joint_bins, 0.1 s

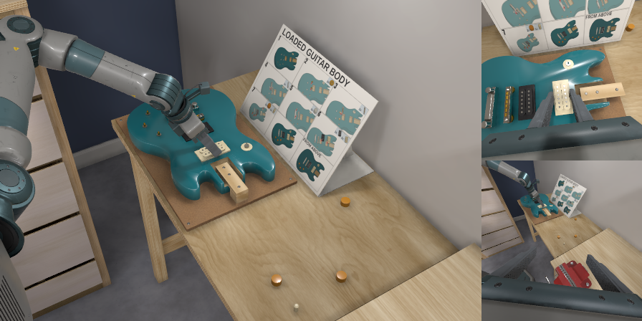R joints 75 37 -37 115 -79 86 -1, 551 -69 368, 14 73 -67, 98 -21 -3, 128. L joints 51 103 -69 117 -114 52 55, 447 670 79, 41 22 -89, 47 -88 0, 40. Torso joints 696. Base. Camera 491 -440 1101, 2 72 -70, 100 -4 -1

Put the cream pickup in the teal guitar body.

128 128 128 128 128 128 128 255 128 128 128 128 128 128 128 98 128 128 128 128
